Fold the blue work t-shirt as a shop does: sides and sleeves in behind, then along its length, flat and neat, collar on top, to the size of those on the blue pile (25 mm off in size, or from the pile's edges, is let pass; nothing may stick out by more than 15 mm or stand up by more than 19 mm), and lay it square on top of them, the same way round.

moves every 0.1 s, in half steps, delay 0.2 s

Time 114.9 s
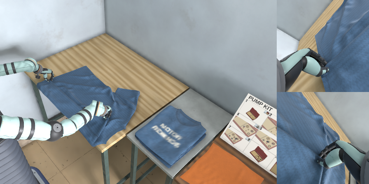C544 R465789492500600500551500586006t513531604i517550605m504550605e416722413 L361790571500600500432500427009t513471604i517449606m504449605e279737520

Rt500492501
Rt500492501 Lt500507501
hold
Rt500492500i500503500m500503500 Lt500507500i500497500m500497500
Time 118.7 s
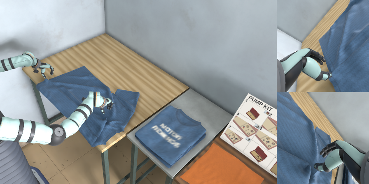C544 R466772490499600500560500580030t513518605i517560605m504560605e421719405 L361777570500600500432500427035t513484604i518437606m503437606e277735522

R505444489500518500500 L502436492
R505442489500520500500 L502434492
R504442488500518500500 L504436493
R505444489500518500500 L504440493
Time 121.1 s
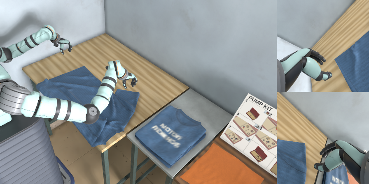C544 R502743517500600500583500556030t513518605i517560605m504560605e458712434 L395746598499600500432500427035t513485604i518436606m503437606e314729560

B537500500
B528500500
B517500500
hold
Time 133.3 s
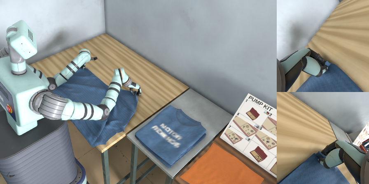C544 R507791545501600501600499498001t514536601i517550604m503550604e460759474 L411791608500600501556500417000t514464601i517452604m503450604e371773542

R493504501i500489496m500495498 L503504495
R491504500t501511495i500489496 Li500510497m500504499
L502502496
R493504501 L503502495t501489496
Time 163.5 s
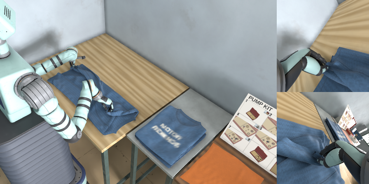C544 R466783501500600500598500481001t515535603i519549606m504548605e429755434 L394786606500600500544499410000t515464602i518452605m503454604e343751543

R495500491500506500500
R495502488500508500500 L495500496
R495504484500510500500 L494500495500498500500
R493504483500510500500 L494500495e492502503
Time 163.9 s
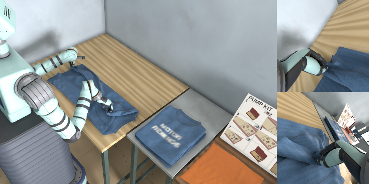C544 R465784500500600500597500478001t515535603i519549606m504548605e427756434 L394786606500600500544499410000t515464602i518452605m503454604e342752543

R491504482500512500500 L495500493
R492504480498512499500e487504496 L494500495
R492504480498512499500 L494500495
R491506482500512500500 L494500495
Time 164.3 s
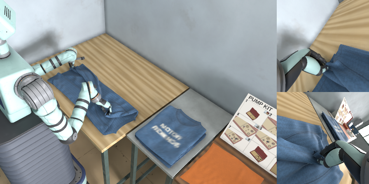C544 R464785497500600500595500469001t514535603i519549606m504548605e423757433 L393787605500600500544499410000t515464602i518452605m503454604e341752543

R492504485500510500500 L494500495
R495502488500508500500 L494500495
R496502489500506500500
R497500492500504500500 L499498497502500501500
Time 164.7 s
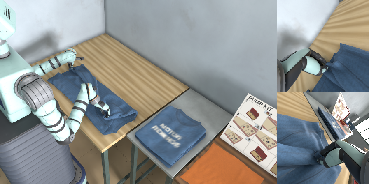C544 R462787493500600500592500461001t514535603i519549606m504548605e419758432 L391788604500600499544499410000t515464602i518452605m503454604e340753542

L499496497
hold
hold
R498498499
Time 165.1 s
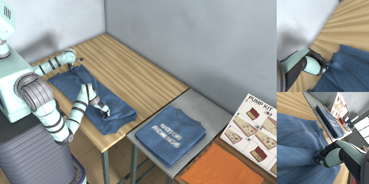C544 R462787492500600500591500459001t514535603i519549606m504548605e418758432 L391788604500600500544500410000t515464602i518452605m503454604e339753542

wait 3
R500498500
hold
L498498499
hold
hold
Rt500513494i498489495m500496498 Lt500490496i499510496m501502499
Rt499499499i499501499m500505500 Lt499504500i499498500m500492501
Rt499482501i499514500m500516500 Lt498519502i499485501m500486501
Rt499477501i500519500 Lt498525502i500480501m500483501
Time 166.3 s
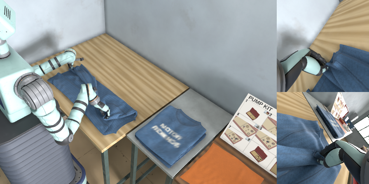C544 R462787492500600500591500459001t514535603i518549605m504548605e418758432 L391788604500600500544500410000t515464602i518452605m504454604e339753542

Rt499477501i500518500m500515500 Lt499522502m500485501
Rt499487500i500509500 Lm500490500
Rt500495500 Lt500505500
hold
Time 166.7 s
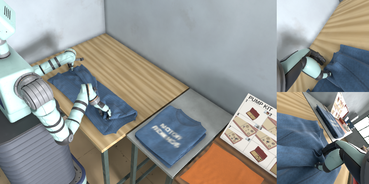C544 R462787492500600500591500459036t513516604i517565605m504563605e418758432 L391788604500600500544500410035t513484605i518435606m503437605e339753542

hold
hold
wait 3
R499492497 L498490499500502500500
R499486497501498498500 L498482499500504500500
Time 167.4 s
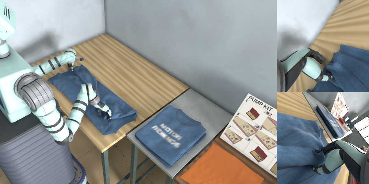C544 R462787492500600500591500459044t513511604i517568605m504568605e418758432 L391788604500600500544500410044t513489605i518432606m503432605e339753542

R499476497501494498500 L499472497501506498500e493498510
R499466497500492500500 L499462497501510498500e487496518
R499456497500490500500 L498460499500514500500e482496522
R499452497500486500500 L498464499500518500500e484496519
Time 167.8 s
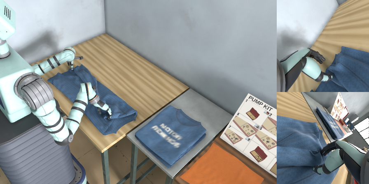C544 R462782492500600500593500463044t513511604i517568605m504568605e418758432 L391782604500600501540500408044t513489605i518432606m503432605e337753543

R500450496500482500500 L501470498500520500500e484498514
R504450493500480500500 L501474498500522500500
R505448489499478497500 L501476498498526499500
R505446489499474497500e521494490 L500478500498528499500
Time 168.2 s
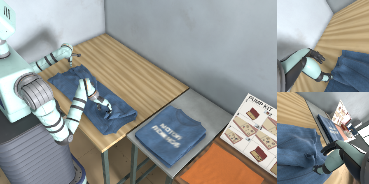C544 R463773492500600500596500474044t513511604i517568605m504568605e418758432 L392776604500600501527500404044t513489605i518432606m503432605e334752546

R509446487500472500500e526494488 L500480500500530500500
R511446483499472502500e523494489 L503480499500530500500
R512448481500472500500e523494489 L504482500500530500500
R514452480500472500500 L504484502500530500500
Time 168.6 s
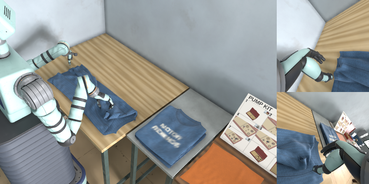C544 R465760489500600500600500497044t513511604i517568605m504568605e423757429 L392772604500600500502500400044t513489605i518432606m503432605e327751551

R516456477500472500500 L504486502500530500500
R517462475500472500500 L504488502500528500500
R517468475498474499500 L504490502500526500500
R517474475500478500500e532486467 L504490502499524497500
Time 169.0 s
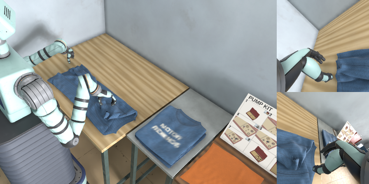C544 R469751484500600500598500519044t513511604i517568605m504568605e429755426 L393769605500600500479500402044t513489605i518432606m503432605e322748556

R516480477500480500500 L504492502499522497500
R514486480500482500500 L504496500500520500500
R511490483500486500500 L504496502500516500500e488486516
R510492485500490500500 L502496501500512500500
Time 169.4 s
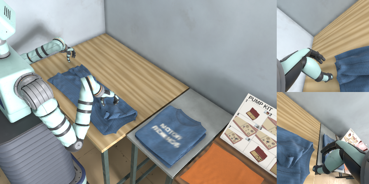C544 R472746479500600500594500534044t513511604i517568605m504568605e435752418 L394768605500600500463500407044t513489605i518432606m503432605e318746560

R506494487500492500500 L500496500500508500500
R504496493
R502496496500498500500
hold
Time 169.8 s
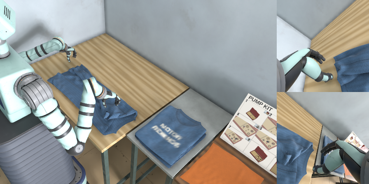C544 R474746477500600500592500540044t513511604i517568605m504568605e437750413 L395768605500600500457500410044t513489605i518432606m503432605e316744562

R498498499
hold
Rt500503500i500497500m500498500 L499498497500502500500t500496500i500503499m500503500
R497500501t500505500i500495500m500495500 L501498498t500494500i500505499m500505500
R497504505501498498500t500505500i500495500 L503498499501502498500t500494500i500505500
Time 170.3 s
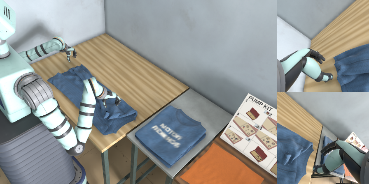C544 R474746477500600500591500541044t513511604i517567605m504568605e437750413 L395768605500600500456500410043t513489605i518433606m503432605e316744562

R494510513500496500500t500504500i500496500m500496500 L505498498501504498500t500495500i500505500m500505500
R491514518500496500500t500505500i500496500m500499500 L506500496500506500500t500496500i500504500m500505500
R491520522500494500500t500501500i500499500m500499500 L511502496500508500500t500499500i500501500m500500501
R491528527500492500500t500504500i500496500m500498500 L513504497500510500500t500494499i500504500m500501500
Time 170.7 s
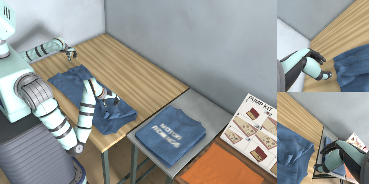C544 R473748479500600500591500542034t513516604i517562605m504563605e437750413 L396768605500600500454501411032t513483605i518438605m503438605e316744562

R490534529500490500500t500499500i500501500m500499500 L513508495500512500500t500498500i500502500m500502500
R488536530502490501500 L513512495500512500500t500495499i500503499m500503499
R488540530503490499500t500499500 L513516495500514500500t501489497i499507498m500506498
R489544528503488499500 L512518495498514499500t500501500i500499500m500501500
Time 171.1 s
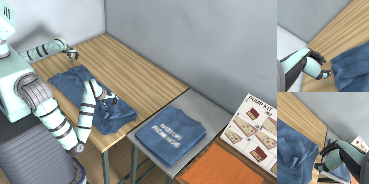C544 R471756486500600500587500549031t513517604i517561606m504561605e437750412 L400771605500600500446500416025t513479604i518442605m503441605e317743564

R489546523500488500500 L510520494499514497500i500498501
R489548522500490500500 L509522495501514498500m500498501
R491546518502490501500 L506522496500514500500
R491544513502490501500 L504524497500512500500
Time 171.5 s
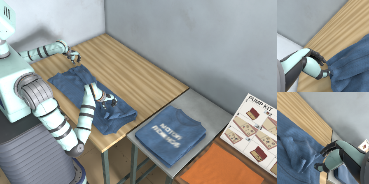C544 R469766492501600499583500555032t513517604i517562606m504562605e437749411 L402776604501600500438500421023t513478604i518442605m503442605e317743564

R493540510503492499500e505494489 L504524497500510500500
R494536508501494498500 L502524496500510500500
R495530506500494500500 L502522496500508500500
R496524503 L501518498500506500500
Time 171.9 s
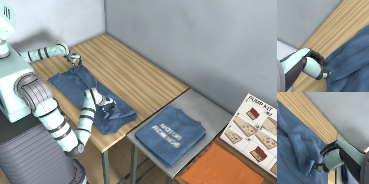C544 R468777495501600500579499561032t513517604i517562606m504562605e437749409 L403782603500600500430500428025t513480604i518441605m503442605e316742565

R496516500502498501500 L499512497501504498500
R498508499 L498506499501502498500
R498502499500498500500 L498502499500502500500
hold
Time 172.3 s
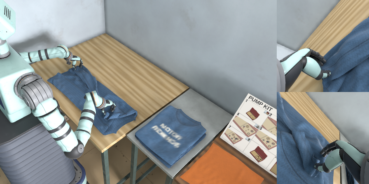C544 R467781496500600500578500563032t513517604i517562606m504562605e437749408 L404786603500600500428500430025t513480604i518441605m503442605e316743564

hold
R498498499
R498500499 L498498499
R498504499 L498502499
R498508499 L501504498
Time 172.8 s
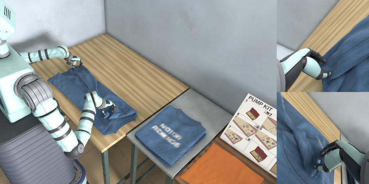C544 R467782496500600500578500563032t513517604i517562606m504562605e437749408 L404786603500600500428500431025t513480604i518441605m503442605e316742564

R498510499 L501504498
R498510499 L498504499
R496510500 L498506499
R496510500 L500506500
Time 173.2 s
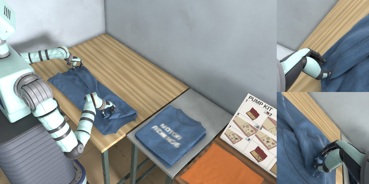C544 R467785496500600500578500563032t513517604i517562606m504562605e436749408 L404788603500600500428500431025t513480604i518441605m503442605e316743564

R498508499 L500504500
R498506499 L498504499
R497504501 L498502499
R497502501 L498500499
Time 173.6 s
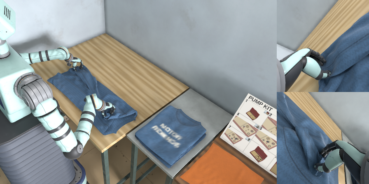C544 R467787496500600500578500563032t513517604i517562606m504562605e435749408 L404790603500600500428500431026t513480604i518441605m503442605e317743564

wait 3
Rt500502500i500498500m500498500
Rt500507499i500495499 Lt500494499i500504499m500502500
Rt501515497i500490498m500496499 Lt501488497i500508498m500504499
R499498497t501518495i500488497m500494498 Lt501484496i499510498m500505499
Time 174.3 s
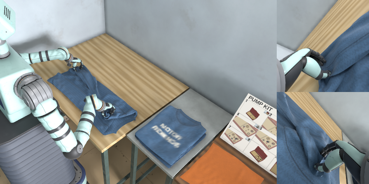C544 R466788496500600500578500563030t513518604i517561605m504561605e435749408 L404790603500600500428500431025t513480604i518441605m503442605e317743564

Rt501515496i500490498 Lt501485495i499510497m500505498
Rt500508498m500495500 Lt501489497m500505499
Rm500497500 Li500505498m500504499
R496496498t500502500 Li500504499
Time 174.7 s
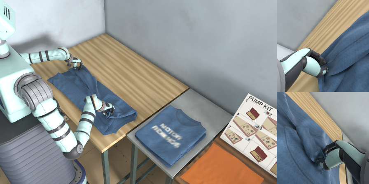C544 R466788496500600500578500563006t514534601i517550603m504555603e435749408 L404790603500600500428500431003t514465600i517452603m503447604e317743564

Rt500501500m500498500 Lt500494499i500506499m500503500
R496498498i500497500 Lt500495499
Rt500502500 Lt500493498i500507498m500503500
Rt501508497i500493498m500496499
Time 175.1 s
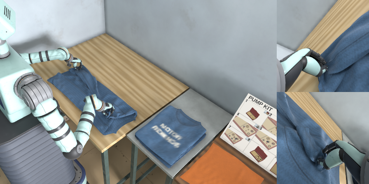C544 R466788496500600500578500563004t514534601i518550603m504553604e435749408 L404790603500600500428500431000t514463601i517451604m503450603e316743564

Rt501510497i499492497m500496499 Li500508497m500503499
R499498497t501511496i499491497m500495499
R497498496i499490497 Lt500491496i500509497m500503499
Rt501511495m500496499 Lt501490496i499510497m500504499
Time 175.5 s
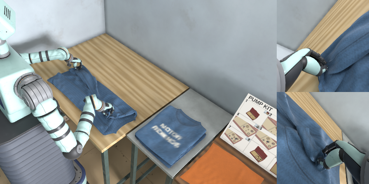C544 R466788496500600500578500563002t514535602i517549604m504550603e435749408 L404790603500600500428500431000t514463601i518451604m503452604e317743564

Rt501512495i500489496m500496499 L499500497
Ri500489496 Lt501489495i499511496
Rt501513495m500496499 L498498499t501488495m501504499
R496496498i500488496 Li500511496
hold
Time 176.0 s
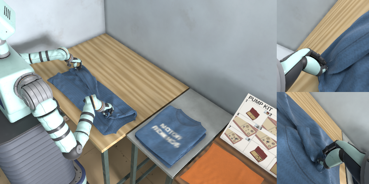C544 R466788496500600500578500563001t514535602i517549605m504548604e435749408 L404790603500600500428500431000t514464602i517452604m503453604e317743564

Rt501514494m500495498
Ri499488495 Lt501487495i499512496m500504498
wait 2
Ri499488495 Lt501486494i499513495
Lm500505498
L498500499
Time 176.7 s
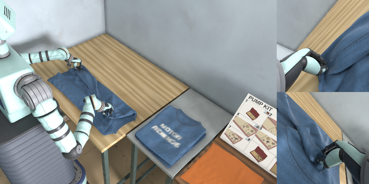C544 R466788496500600500578500563001t514534603i518548605m504548604e435749407 L404790603500600500428500431000t514464603i517452605m504454604e317743564

Rt501515494
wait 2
R498498499
Ri498487495m500495498
R500496500 L498498499
R502492501 L499496502
R505486504 L501492503
R509482509 L500486504500498500500
R510478512 L502482505
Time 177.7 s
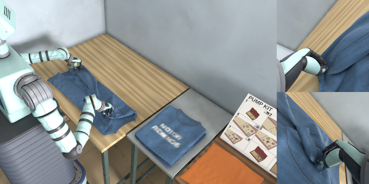C544 R466787496500600500578500563000t513535603i516548605m503547604e435749408 L404790603500600500428500431000t513464603i516452605m504454604e317743564

R512476512 L502480505
R512476512 L502480505
R511478510 L502482505t501485494
R507482508 L501486503
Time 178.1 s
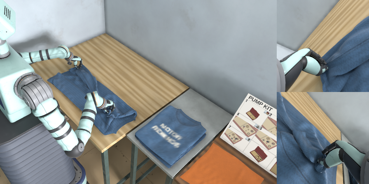C544 R469783499500600500578500563000t513535603i516548605m503547604e438749412 L405786605500600500428500430000t513464603i516452605m504455604e317742565

R505486504500502500500 L502490501
R502492501 L500492500i501514494
R500496500 Lm500504498
Lt501485493
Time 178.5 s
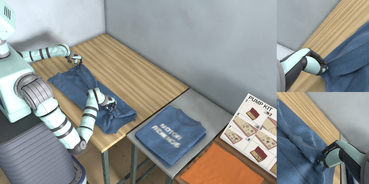C544 R470780501500600500578500563000t513535603i516548605m503547604e439749414 L405784606500600500428500430000t513464603i516452605m504455604e318741566

hold
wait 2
Li498513495
hold
hold
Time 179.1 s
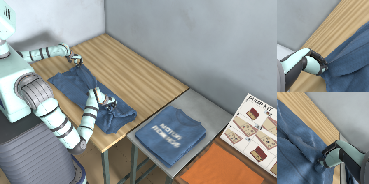C544 R470780501500600500578500562000t513535603i516548605m503547604e439749414 L405784606500600500428500430000t512463603i518454605m503455604e318741566

R500494500 L501496498
R503492504 L500496500
R505490507503500499500 L501494503
R509484509e514494507 L505490504
R515478514502500496500 L506488505
R520476519503500495500 L507488508503500499500
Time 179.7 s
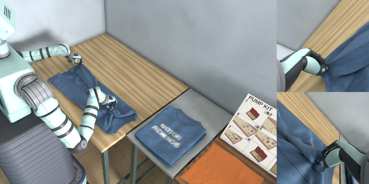C544 R471779502500600501578499562000t513535603i516548605m503547604e439749415 L405784606500600500428500430000t512463603i518454605m503455604e318741566

R523472522504498495500 L508488511
R526468524504498495500 L512486512501500498500
R531466528505500494500 L514484513502500496500
R535464533506500492500 L513484515504500497500
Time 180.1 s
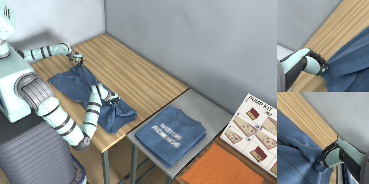C544 R476774506503600503578496563000t513535603i516548605m503547604e443748419 L407782608501600501428501430000t512463603i518454605m503455604e320740567

R538466536506500492500 L514484516504500497500
R539468539508500493500 L518486518504500497500
R542472541509500491500 L517488520504500497500
R544476542507500490500 L517488520504500497500
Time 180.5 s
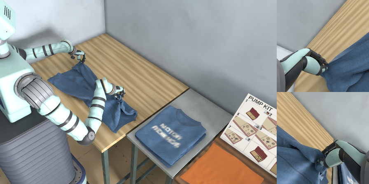C544 R485766515509599507577489563000t513535603i516548605m503547604e450745428 L411779613503600503428504430000t512463603i518454605m503455604e324738570

R546482543507500490500 L517492520504500495500
R547490545511500487500e524478532 L519494520
R549496546512500486500 L520496519504500495500
R549498544514500485500t502516494m501495498 L520496519505500494500
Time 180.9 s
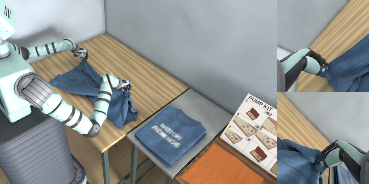C544 R494762524514598512576482562000t513535603i516548605m503547604e453742434 L415777617505600505428507431000t512463603i518454605m503455604e328737571

R547502545515500483500 L517500520505500494500
R547504545513500482500 L517500520506500492500
R546506543513500482500t502516493i500486494m500494497 L517502520508500493500
R544508542515500483500 L518506518507500495500
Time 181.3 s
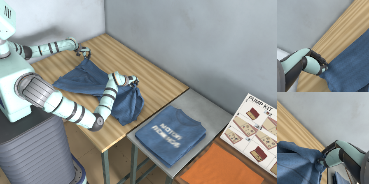C544 R506762535525595521574468560000t513535603i516548605m504548605e457738441 L420778622508599508429512431000t512463603i518454605m503455604e332735572

R542510541514500485500 L517506515505500494500
R541514538512500486500 L514506516505500494500
R537516534511500487500 L513506515504500495500
R534516530511500487500 L512506512504500495500
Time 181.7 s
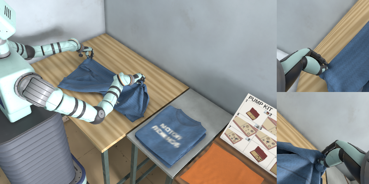C544 R518765547537588530568452555000t512535603i516548605m503548605e457735453 L425780627514598513429519432000t512463603i518454605m503455604e337734572

R529514528510500489500 L511508510504500495500
R526514524509500491500 L509506509504500497500
R524510519507502490500 L507504508504500497500
R515510514505500494500 L504504506
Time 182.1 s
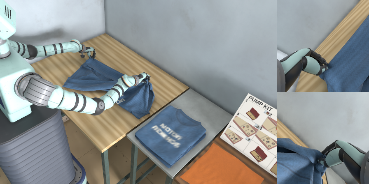C544 R525769553543583536564444552000t512535603i516548605m503548605e455732462 L428782630517597516430523432000t512463603i518454605m503455603e340733572

R505510509 L503500504503500499500
R501504503501500498500 L502498501
L501498498501500498500
R497494496
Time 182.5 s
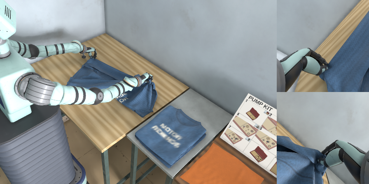C544 R530772558547579539562439550000t512535603i516548605m503548605e453726473 L429783632518597517430525433000t512463603i518454605m503455603e342733572

hold
hold
hold
hold
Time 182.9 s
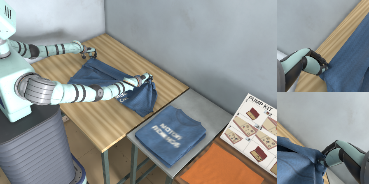C544 R530772558547579539561439549000t512535603i516548605m503548605e453724476 L429784632518597518430526433000t512463603i518454605m503455603e343733571

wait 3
R496498494 L498496499
R495502491 L500498500
R495506488497500501500 L501500503
R493512488496500503500 L501502503503500499500
R494516486 L500504504504498497500
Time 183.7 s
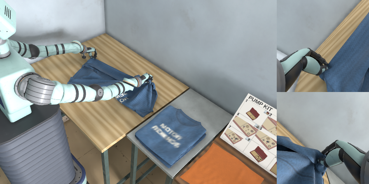C544 R530774558547579539562439550000t512535603i516548605m503548605e453724475 L430784633519597518430526433000t512463603i518454605m503455603e343732572

R493520483498500504500 L502504505
R492520485496500503500 L502506505502500496500
R490522484496500503500 L502506505504500497500
R491518487498500504500e496490513 L502504505504500497500
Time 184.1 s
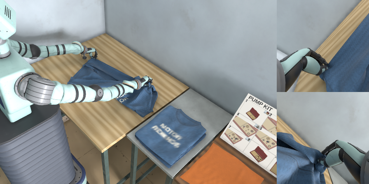C544 R529779555545581537563441551000t512535603i516548605m503548605e452724476 L430786634520596519431528433000t512463603i518454605m503455603e345732571

R493514488498500504500e495484520 L503502504
R495508488e496490513 L501500503501500498500
R494502490 L500498500
hold
